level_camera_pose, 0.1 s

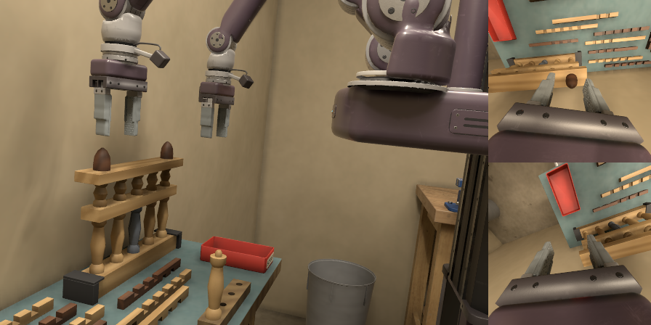R -70 63 1041, 0 100 1, -45 1 -89, 65. L -234 57 771, 1 100 0, -55 1 -84, 55. Base. Camera 382, 1 13 99, 100 -9 0
R483516510500600501455501411065 L442514443501600500445501416055 B500500500

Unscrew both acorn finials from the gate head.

R468513509500600500448500414057 L434514443501600499440500420055
